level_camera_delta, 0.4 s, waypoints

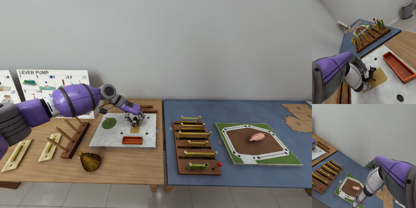R 401 78 118, 0 100 0, 0 0 100, 96, tips 15 -12 123, 21 106 124, 4 106 125, -13 107 122. L -118 485 354, 0 100 0, -100 0 -2, 36, tips 15 -21 125, 24 -72 125, 7 -72 125, -10 -40 64. Base. Head 0 45. Camera 549, 0 70 71, 100 0 0

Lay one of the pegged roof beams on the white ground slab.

L500480501500499500501t500500500i500500500m500501500r499500502 B500500500
